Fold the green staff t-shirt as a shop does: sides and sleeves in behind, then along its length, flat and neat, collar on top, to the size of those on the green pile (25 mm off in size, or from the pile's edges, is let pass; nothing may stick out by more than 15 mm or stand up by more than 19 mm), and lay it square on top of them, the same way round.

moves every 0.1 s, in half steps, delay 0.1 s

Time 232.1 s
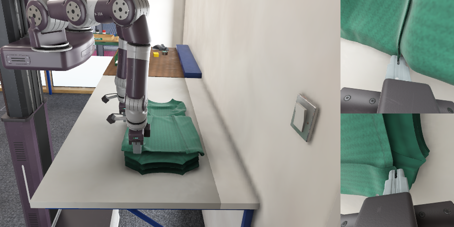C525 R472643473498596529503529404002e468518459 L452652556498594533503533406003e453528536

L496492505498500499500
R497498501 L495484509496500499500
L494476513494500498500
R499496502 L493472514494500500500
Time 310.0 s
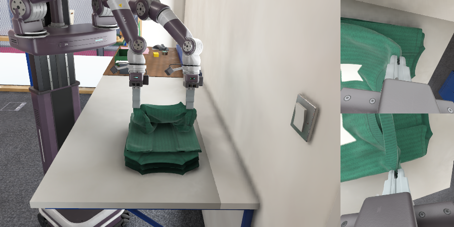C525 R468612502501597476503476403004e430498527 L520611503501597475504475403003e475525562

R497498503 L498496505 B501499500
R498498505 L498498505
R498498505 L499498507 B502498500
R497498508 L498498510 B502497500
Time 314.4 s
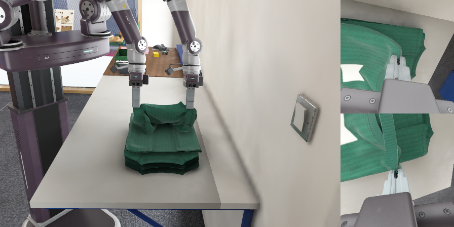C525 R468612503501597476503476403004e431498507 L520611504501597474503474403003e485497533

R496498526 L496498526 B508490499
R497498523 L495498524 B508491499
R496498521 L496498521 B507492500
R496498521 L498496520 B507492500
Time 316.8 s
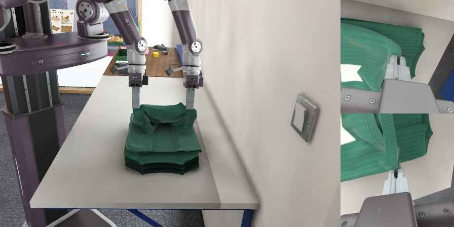C525 R468613500500597477503477403004e430499500 L520612501500597476503476403003e486496526

R500506465509500501500 L499508468509500501500
R499510461511500500500 L499510463511500500500
R498514460511500500500 L499514461513500499500
R498516460513500499500 L498516460513500499500
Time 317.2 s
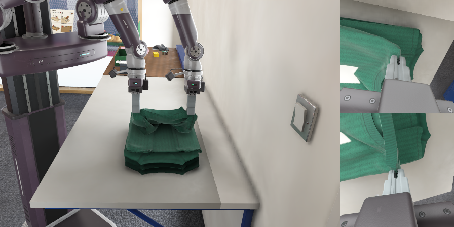C525 R469615493500599485503485401004e432499493 L520615494500599484503484401003e486499518

R498518460513500499500 L498518460513500499500
R499518461513500499500 L497520462513500499500
R499522463513500501500 L498524464513500499500
R500526465515500500500 L498526464513500499500
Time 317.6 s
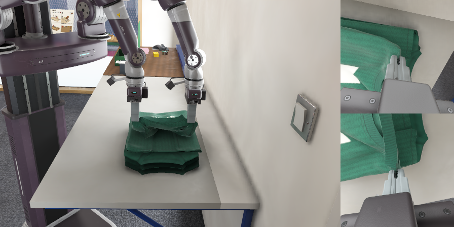C525 R469620484500600494503494400004e435501484 L520620486500600494503494400003e486505510

R498530466515502500500 L498530466515500500500
R497532468515500500500 L497532468515500500500
R498534470514500498500 L498532470513500499500
R499534472514500498500 L497532473513500499500
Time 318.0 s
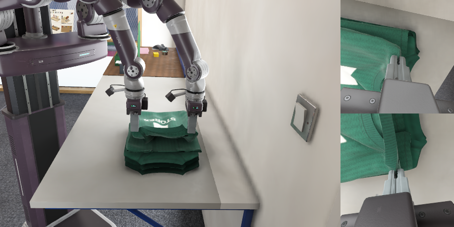C525 R469627478500600505503505400004e437507475 L521627479499600504503504400003e484515502

R499534477513500499500 L497532477513500499500
R498530479513500499500 L498530479513500499500
R497528484513500499500 L497528482511500500500
R498524486511500500500 L498524486511500500500
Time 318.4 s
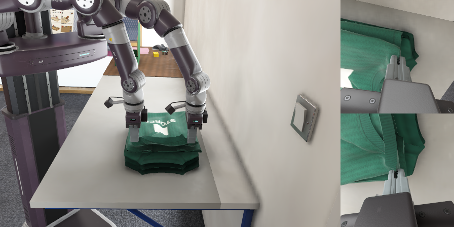C525 R469634473500599515503515401004e438514468 L521633475499599514503514401003e483527498

R497522488509500501500 L497522488508500499500
R497518493506500499500 L496518491506500499500
R498514494506500498500 L497514493504500500500
R496512495504500500500 L497510497504502498500
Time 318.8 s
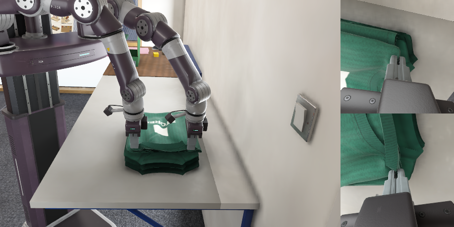C525 R469638471500598520503520402004e438519464 L521638473498598519503519402003e481536496

L497504499
L497500499
R497500499
hold
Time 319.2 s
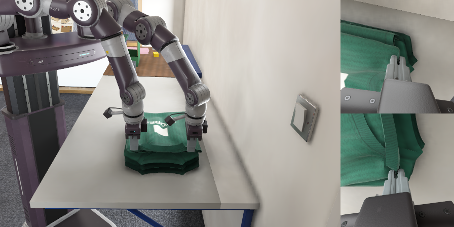C525 R469639471499598521503521402004e438520463 L521639472499598520503520402003e481537495

hold
hold
L497498499
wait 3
R496500495502500499520 L495502493500500500522
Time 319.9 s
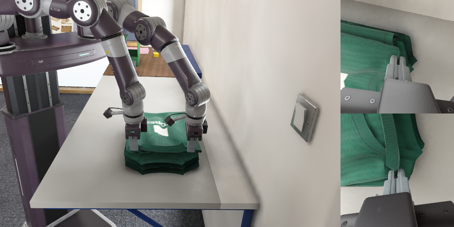C525 R469639471499598521503521402004e438520463 L521639472499598520503520402003e481538495

R496500491 L494504487
R497500488 L496504485
R497498488 L497500488
R498498490 L499498492497500499500
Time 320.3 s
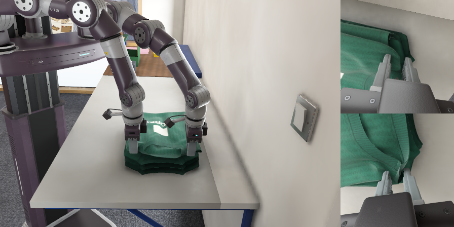C525 R469639469499597522503522403024e438521461 L521640469499598520503520402025e480541495

R498498494 L498498494496500500500
R498498494 L498498494
R499498492 L498498494
R499498487 L498496490497500499500
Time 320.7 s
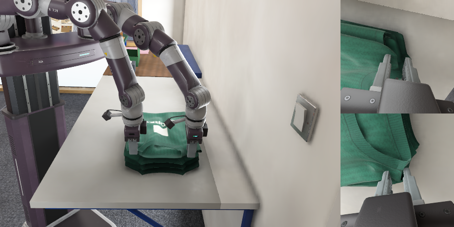C525 R469639468499598522503522403024e438521460 L521640468499598518503518402025e479542495

R498498486 L496496486496500500500
R496498486 L496496485496500500500
R496498486 L496496486494500501500
R496498486498500501500 L497496488493500499500
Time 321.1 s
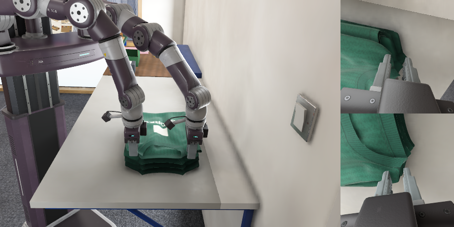C525 R469639465499597522503522403024e438521458 L521640465499599516503516401025e479543494

R497496488 L498494490493500499500
R498486490496500500500 L498482490491500499500
R498476490493500499500 L498470490489500500500
R499468492491500499500 L498462494489500500500
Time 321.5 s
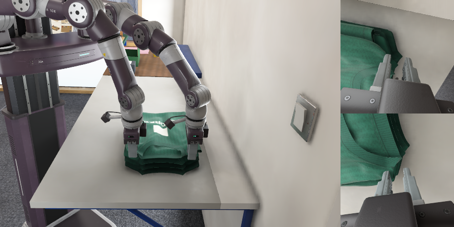C525 R469638462499598520503520402024e437518458 L521638463500600509503509400025e480537494

R498464494491500499500 L497458497491500499500
R497460499491500499500 L497456499493500499500
R496458500489500500500 L498456501494500501500
R496458502489500500500 L498456505494500501500
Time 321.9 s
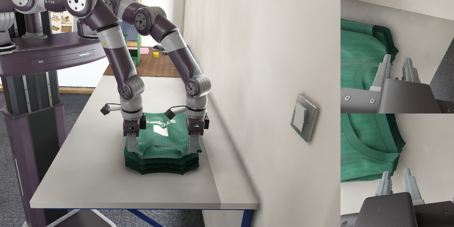C525 R469630461500599514503514401024e436510460 L521630462500600503503503400025e481526495

R499458503491500499500 L496458506
R497464503494500501500 L496464506498500501500
R497472503494500501500 L498474505
L497486503
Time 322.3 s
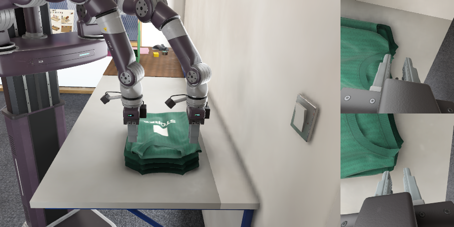C525 R469622462500600508503508400024e435503463 L521622463500600500503500400025e481518496

R498494501
hold
hold
hold
B500500506
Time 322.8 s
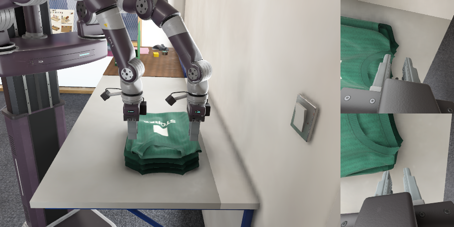C525 R469621462500600506503506400024e435503464 L521621463500600500503500400025e481517497

B500500517
B500499530
B500499541
B501499551
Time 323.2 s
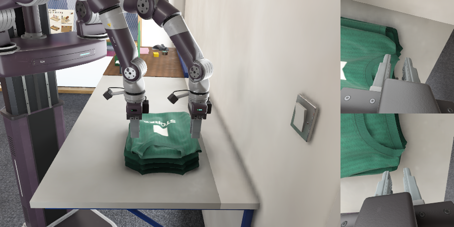C525 R473621469499600507511507401024e439503468 L525621474500600500511500401025e482517504

B501499561
B500499569
B500499575
B501499578
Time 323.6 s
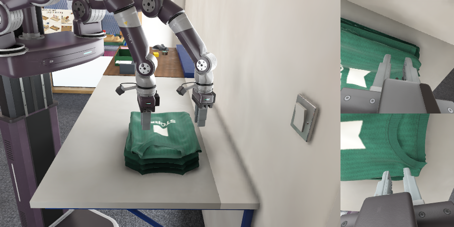C525 R481621484498600506527507404024e448503480 L531621498499600500527500404025e483517524

B501499580
B500499580
B500499578
B501499573
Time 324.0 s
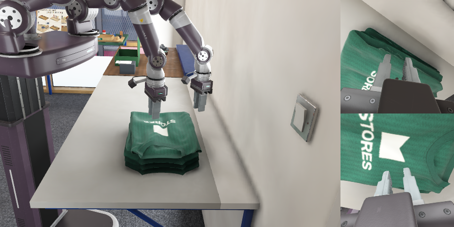C525 R486621508497600506548506413024e455503496 L531621533499600500548500413025e480517548

B501499567
B500499559
B500500549
B500500538
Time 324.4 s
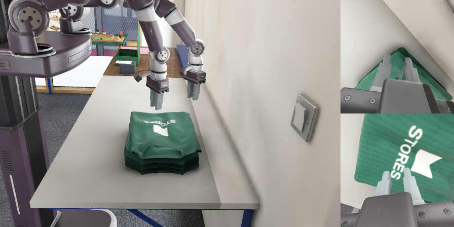C525 R486621528496600505564506423024e458503510 L526621561499600500564500423025e473517564

B500500526
B500499514
hold
hold
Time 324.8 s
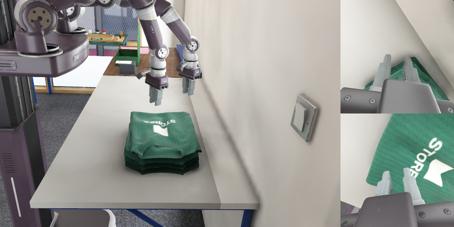C525 R486621535496600505569506428024e459503513 L523621571500600500569500428025e471517569

hold
hold
R499498497500500500520 L496498499500500500520
R503500491500504500500 L497498495500504500500
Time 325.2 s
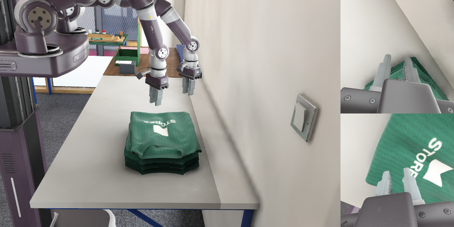C525 R486621535496600505569507428024e459503513 L523621570499600500569500427025e471517569

R511500480500508500500 L498500487500508500500
R517502470500512500500 L498502480500512500500
R524502460498514499500 L496502475500514500500
R529504453498518499500 L496502469500518500500
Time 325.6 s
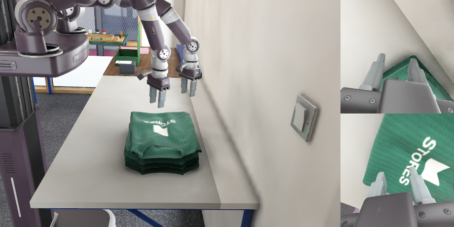C525 R489622530496600505564507423044e461504509 L523622568499600500564500423045e471518567

R534504448498520499500 L496502467500520500500
R536506445498520499500 L496504467500520500500
R536504445499520497500 L496504467500522500500
R534504444499522497500 L496504467500522500500
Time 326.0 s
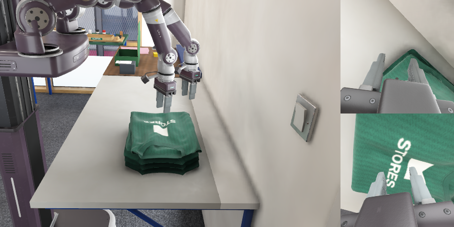C525 R496623520496600504552506415044e466505502 L523623561499600500552501415045e471519563

R534504444498522499500 L495504465500522500500
R534506444498522499500 L494504466501520498500
R536506445496522499500 L496504467499520497500
R534506444496522499500 L496504467498522499500
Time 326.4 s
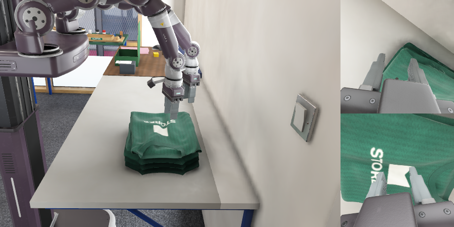C525 R504625508497600504538505408044e470508494 L523624554500600501538501408045e471520558

R535504446498522499500 L496504467500522500500
R535504446498522499500 L496504467500522500500
R536504445498520499500 L496504467500522500500
R534504444499520497500 L496504467500522500500
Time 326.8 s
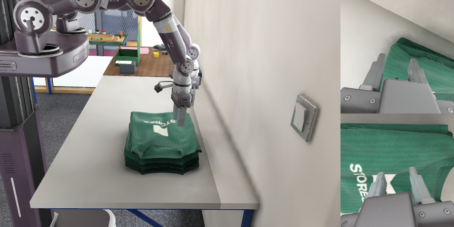C525 R512626497498600503523503403044e473512486 L522625547500600500523500403045e471522554

R534504448497520497500 L496504467500520500500
R531504453496520499500 L495504471500518500500
R527504458498518499500 L496502475500516500500
R520502467498514499500 L498500482498514499500
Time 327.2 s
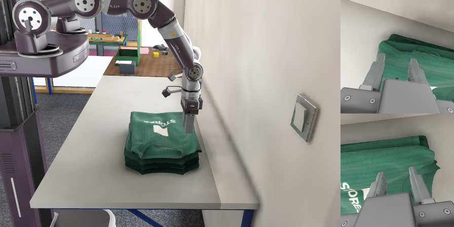C525 R519627486498600502508502400044e475517480 L522627541499600501509501400045e470524551

R512500477498508499500 L498500487498510499500
R506498489499504497500 L496500492
R501498496501502498500
hold
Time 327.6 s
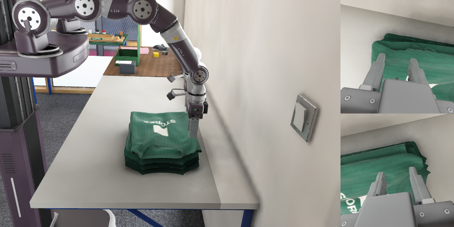C525 R522628482499600501503501400044e475518478 L522627538499600500503500400045e470525550

hold
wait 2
R497498503 L497498503
R498498506 L496498505
hold
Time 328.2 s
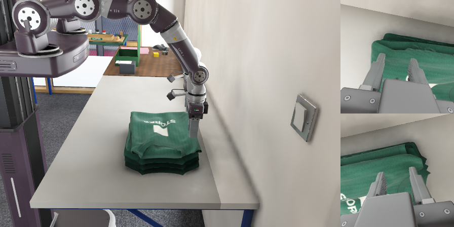C525 R522628482499600502503502400044e475519478 L522627538499600500503500400045e470524550

hold
hold
hold
R497502501 L498502499
R497506501 L497506501
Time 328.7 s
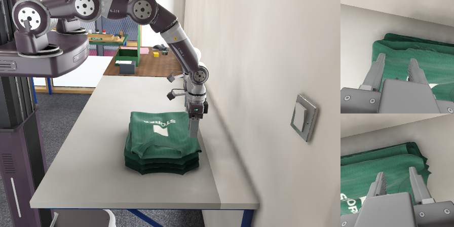C525 R522628482499600502503502400044e475519478 L522627539499600500503500400045e470525550

R497508501 L497508501
R498508499 L497510501
R496508499498500499500 L497510501
R496510501 L497510501
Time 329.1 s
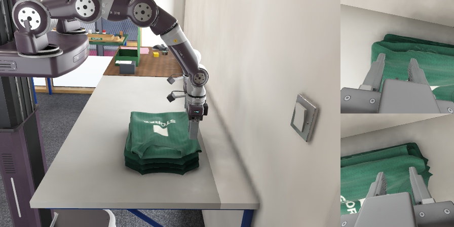C525 R522630482499600501503501400044e475521478 L522630539499600500503500400045e470527550

R497510501 L496510501
R498508499 L496510501
R498508499 L497510501
R497510501 L497510501
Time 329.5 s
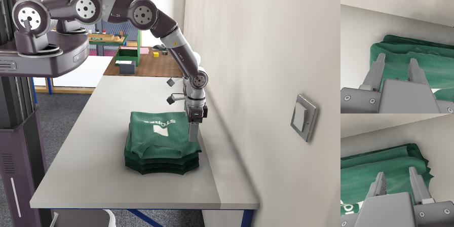C525 R522633482499600501503501400044e475523478 L522632539499600500503500400045e470530550

R497510501 L496510501
R498508499 L498508499
R498508499 L498508499
R497508501 L496510501
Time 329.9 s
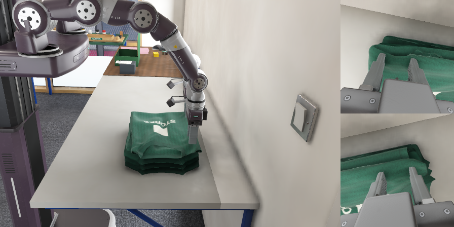C525 R522635482499600501503501400044e476525478 L522635539499600500503500400045e470532550

R497508501 L496510501
R498508499 L497510501
R498510499 L497510501
R497510501498498499500 L497510501
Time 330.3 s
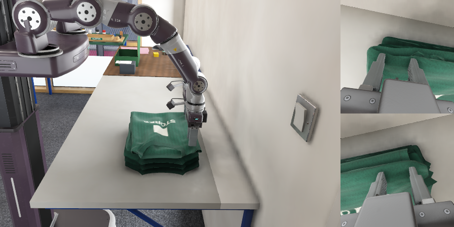C525 R522638482499600501503501400044e476528478 L522638539499600500503500400045e470535550

R497508501 L497510501
R497508501 L497508501
R498508499 L497510501
R496510499 L497510501
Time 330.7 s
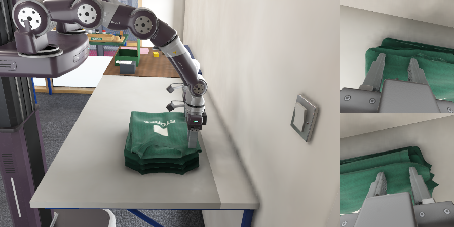C525 R522640482499600500504500400044e476530479 L522640539499600500503500400045e470537550

R496510499 L496510501
R497510501 L496512501
R497510501 L496512501
R497510501 L496512501
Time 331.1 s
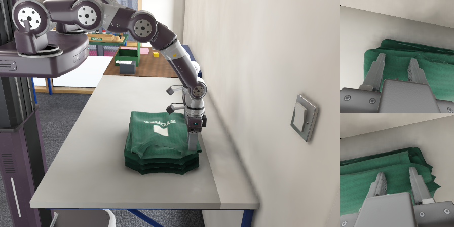C525 R522642482499600500504500400044e476532479 L522641539500600500503500400045e470540550

R497496501 L497498501
hold
hold
hold
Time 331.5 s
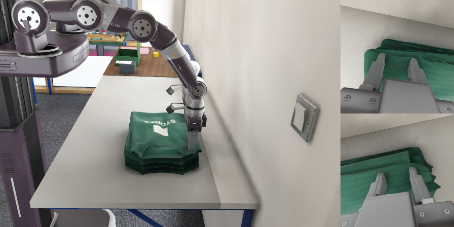C525 R522642482499600500504500400044e476532479 L522641539499600500503500400045e470540550

hold
hold
hold
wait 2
R497490501 L495486503
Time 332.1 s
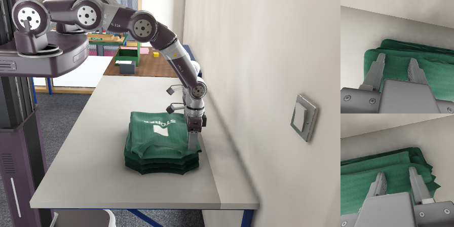C525 R522641482499600500504500400044e476532479 L522641539499600500503500400045e470539550

R497480501 L493472502
R497470501 L491458501
R497464501 L490450499
R497462501 L480456497
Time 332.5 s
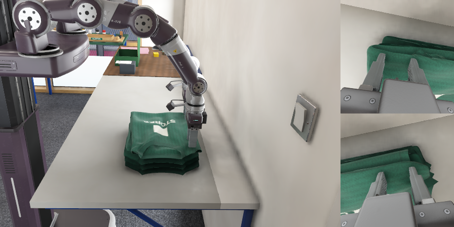C525 R522636482500600500504500400044e476526479 L521634539500600500503500400045e470530550

R497466503 L467470497
R498472512 L444480496
R499476523 L426484494
R500478538 L410488493
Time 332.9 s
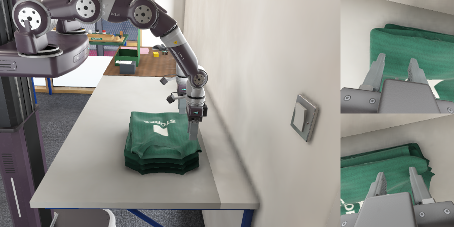C525 R522631485499600500503500400044e475521480 L511629538500600500503500400045e468517548

R500482551 L402490490
R502488558 L402494490
R501492559 L406496491
R502498562501500498500 L408500492
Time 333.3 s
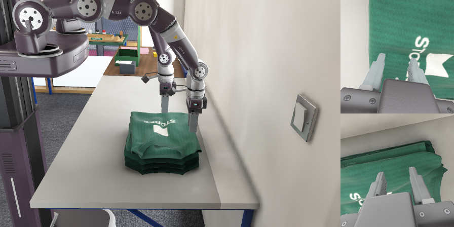C525 R523628496499600500504500400044e474521487 L491628535500600500503500400045e463507544

R502502562 L404502491
R500508557 L404506491
R500512549 L408508490
R501514534 L425510491
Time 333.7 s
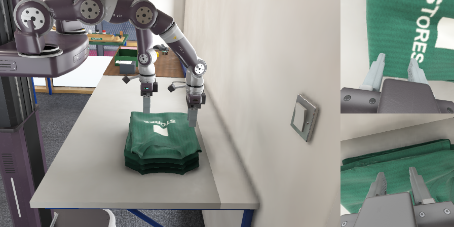C525 R523630508500600499503499400044e473526494 L472629533500600500503500400045e457503539

R500518519 L443512493
R499524508 L463520496
R499528504e502522501 L480528497e518526483
R497522501 L492530499e524530485
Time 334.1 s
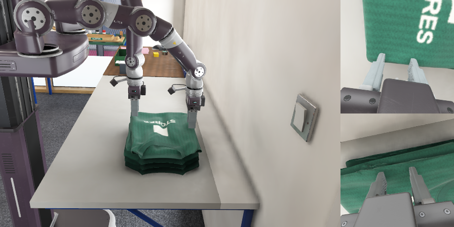C525 R524635510500600500503500400044e473532496 L463633533500600500503500400045e457506535

R498518499 L496528501
R498510499 L497516501
L496504501
hold
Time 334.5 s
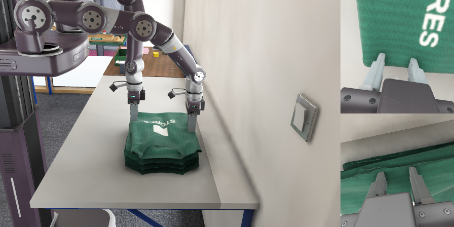C525 R524638510500600500503500400044e473534496 L463637532499600500503500400045e459510534

hold
hold
hold
R498498499 L500500500
R499498497 L501500498
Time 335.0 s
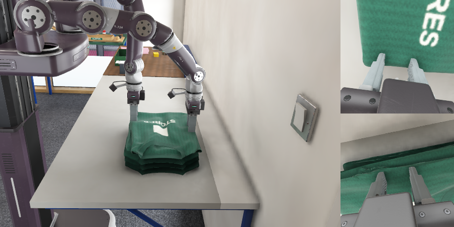C525 R524638510500600500503500400044e473534495 L463637532499600500503500400045e459510534

hold
hold
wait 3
R497500501 L497500501
R497504501 L497502501
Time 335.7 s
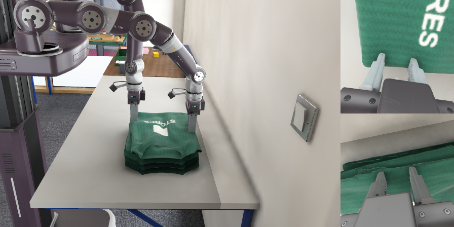C525 R524638510500600500503500400044e473535495 L463637532499600500503500400045e459510534

R498504499 L498502499
R498504499 L498502499
R496504499 L498502499
R496504501 L497502501
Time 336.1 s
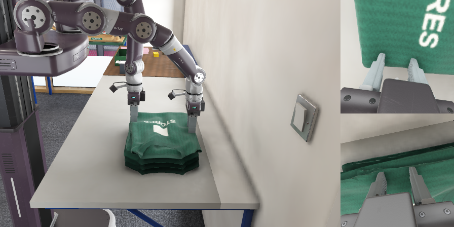C525 R524639510500600500503500400044e473536495 L463638532499600500503500400045e459511534

R497502501 L497502501
R498504499 L497502501
R498504499 L498504499
hold
